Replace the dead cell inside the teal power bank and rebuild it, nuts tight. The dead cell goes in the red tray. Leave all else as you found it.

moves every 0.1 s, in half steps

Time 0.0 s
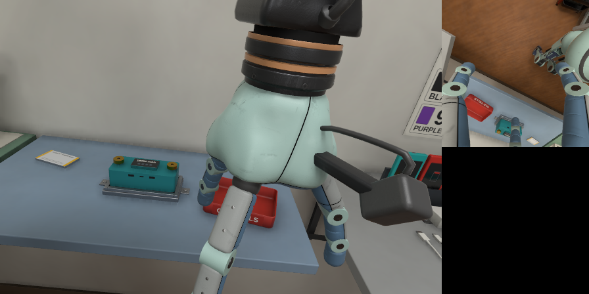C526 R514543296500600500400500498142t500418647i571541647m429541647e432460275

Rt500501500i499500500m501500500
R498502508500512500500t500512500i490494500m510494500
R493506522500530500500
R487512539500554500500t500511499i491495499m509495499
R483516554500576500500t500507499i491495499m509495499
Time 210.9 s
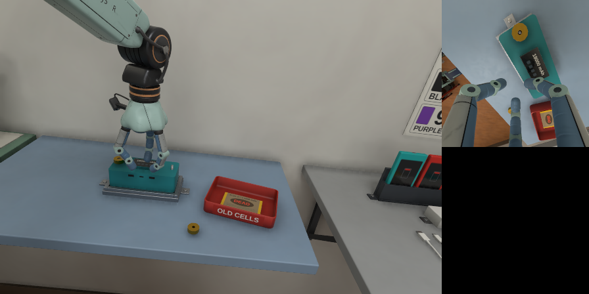C526 R468577385499600501587500550036t500474647i522513647m478513646e435480312

R594500434499412498500
R594500434499410498500
R592504435499410498500
R589510437499416498500
R570536449499434498500
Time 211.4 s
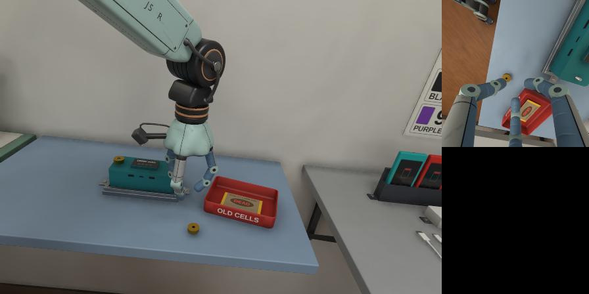C526 R496579365500600501517499599036t500474647i522513647m478513646e444478306

R544562468499456498500
R522568486499476498500
R507558496
R500542500
R497528499
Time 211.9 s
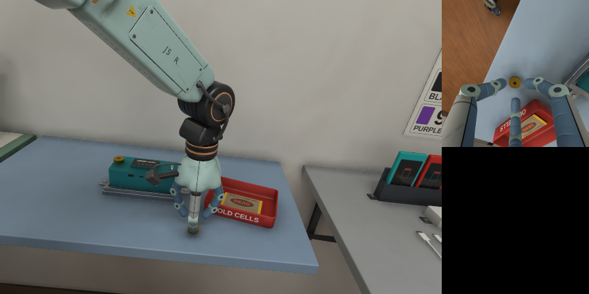C526 R500594363500600500502500600036t500474647i522513647m478513646e450483309

R500512500500500500500
R500504500
hold
hold
R498506501
R498512501
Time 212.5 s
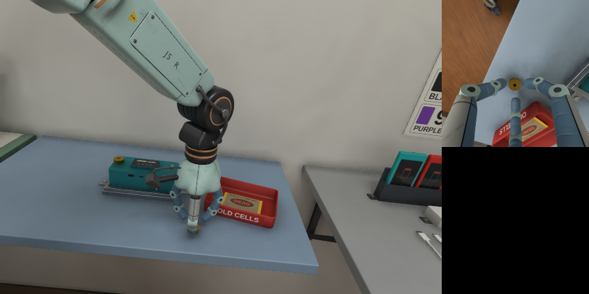C526 R500595363500600500502500600036t500474647i522513647m478513646e450484310

R500518500
R500518500t500506500i496498500m504497501
R500514500m508495501
R500510500t500506500i496498500m504497500
R500506500t500506500i496497500m505497500
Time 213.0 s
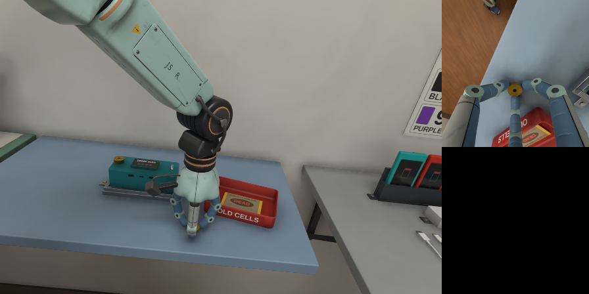C526 R500599363500600500502500600026t500479647i519511647m483510647e451486311

R500504500i496497500
Ri496497500
Rt500504498i495497498m506496497
Rt500508496i490494495m511494494
Rt500510495i488493493m513492492
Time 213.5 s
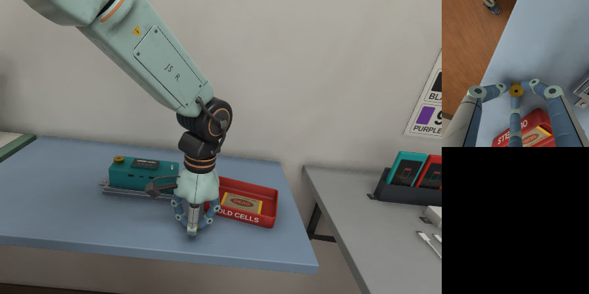C526 R500600363500600500502500600020t500483647i517510647m485509647e451486311

Rt500510495i487493493m513493493
Ri487493493m513493493
Rt500507497i490494495m510495495
Rt500502499i497498498m503498498
R500498500t500499500i501500500m499501500
R500496500t500497500i503502500m497502500
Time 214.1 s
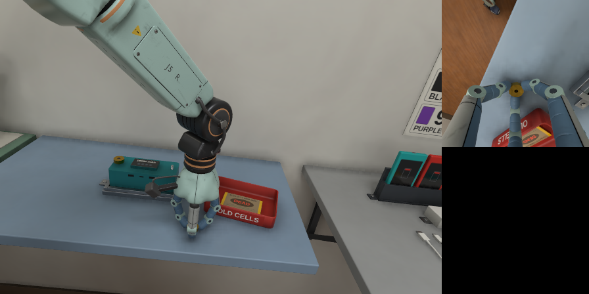C526 R500600363500600500502500600021t500483647i517510647m485509646e451486311

Rt500495500i504502500m496502500
R500498500t500489500i508505500m492505500
R500498500t500492500i505503500m493504500
R500496500
R500494500
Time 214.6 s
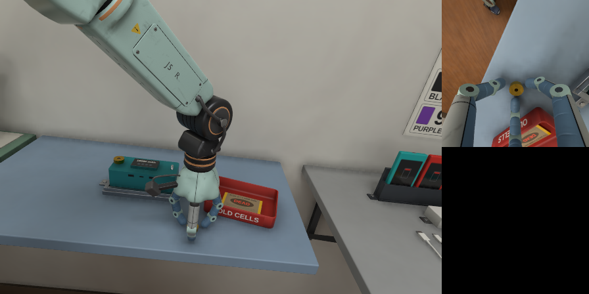C526 R500599362500600500502500600039t500472647i524514647m476513646e451485311

R500492500
R500490500
R500484500
R500478500
R500462500t500504499i495497498m504498499
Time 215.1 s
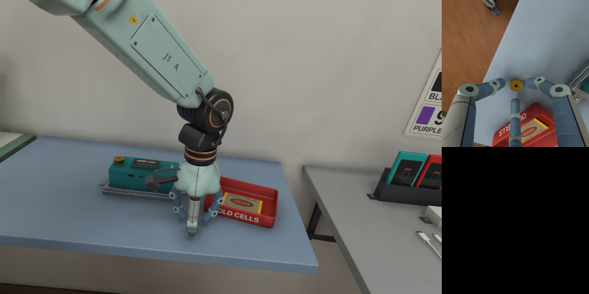C526 R500595363500600500502500600040t500472647i524514647m476514646e450484310

R500444500t500502500i498499500m502499500
R500422500t500504499i495497499m505498499
R501420502t500499501i501501501m499501501
R501478502i501500501m499500501
R501548502
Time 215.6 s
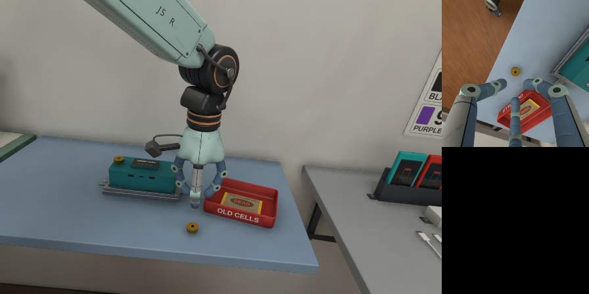C526 R500579363501600501502499600034t500475646i521512646m478513646e447479306

R500572500
R500558500
R499538498500500500500
R499526498
R501512502
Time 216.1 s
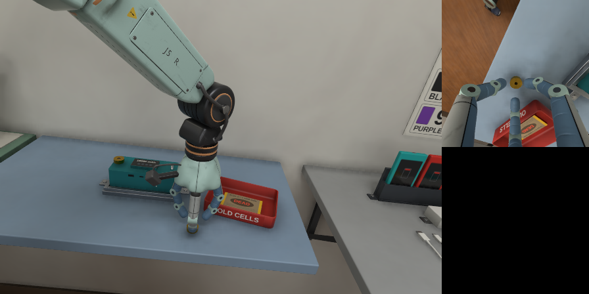C526 R500594363500600500502500600036t500474647i522513647m477513647e450484310

hold
hold
hold
R498508501
R496516502
R496520502
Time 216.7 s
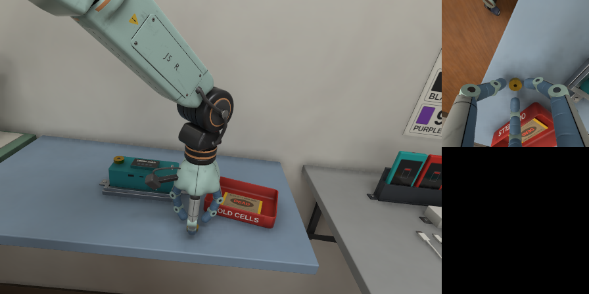C526 R500596363500600500502500600036t500474647i522513647m477513647e451485311

R498518501t500506500i495497500m505498500
R500514500
R500510500t500506500i495497500m505497500
R500506500t500506500i494497500m505497500
R500504500t500502499i498499499m502499499
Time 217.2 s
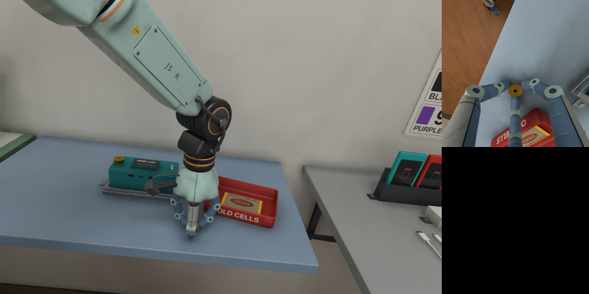C526 R499600363500600500502500600024t500480647i517510647m482510647e451486312

Rt500506498i493496497m506496497
Rt500509496i489493494m511494494
Rt500511495i486492492m514492493
hold
hold
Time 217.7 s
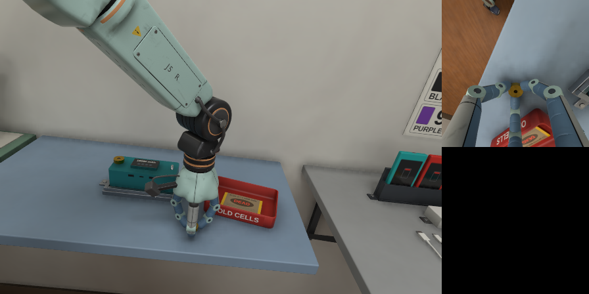C526 R500600363500600500502500600019t500483646i515509646m484509646e451486312

R500496500
R500492500
R500486500
R500480500
R500470500
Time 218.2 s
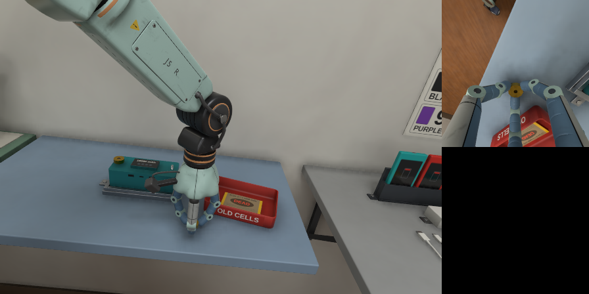C526 R499597363500600500502500600019t500483646i515509646m484509646e451485311

R500460500
R498448501500498500500
R497436506500490500500
R488434520500460500500
R480442535498428501500
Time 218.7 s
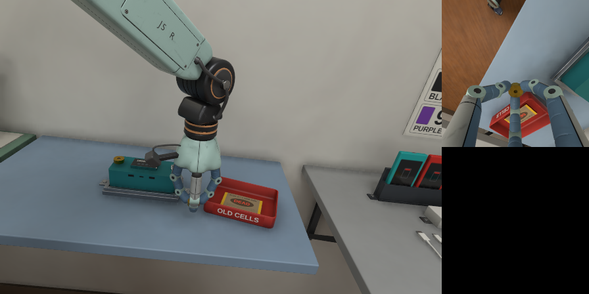C526 R498582365500600500488500599019t500483646i515509646m484509646e447480307

R474466545498410501500i487491493m513494494
R473488551500402500500
R472500549500400500500
R472502549501400502500
R472500549501400502500
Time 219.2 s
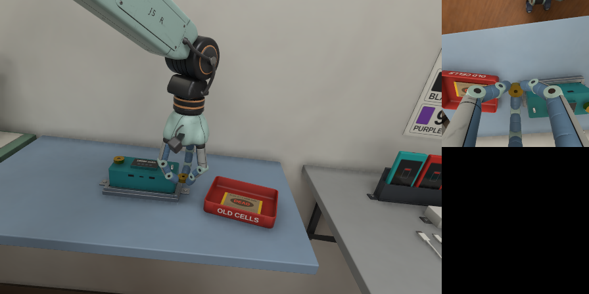C526 R491578378500600499415500552019t500483646i516508646m485509646e444483312

R472500549502400499500
R472500549502398499500
R472500549500402500500
R472500546501408502500
R475502543501414502500
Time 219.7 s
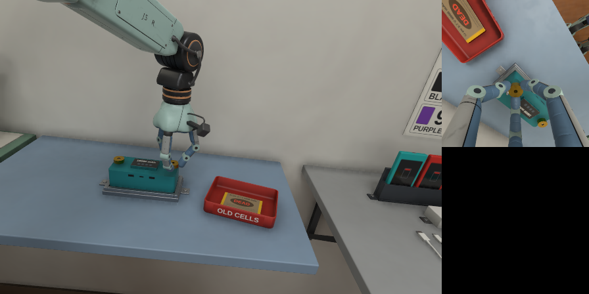C526 R483578391500600499407500464019t500483646i516508646m485509646e443489319

R479500534502430499500
R486502525502446499500
R491502516500464500500
R495504512500478500500
R497504506501488502500t500510495i486493492m512494494
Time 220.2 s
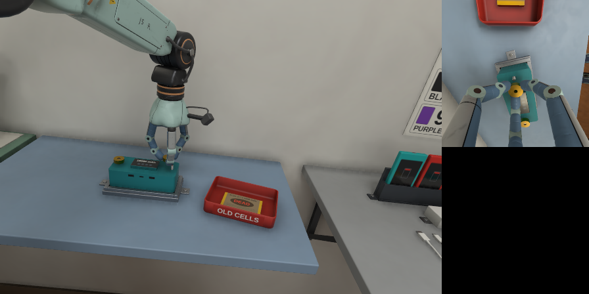C526 R479578397500600499432500427019t500483646i516508646m485509646e442493323

hold
hold
hold
R506500499
R510502497
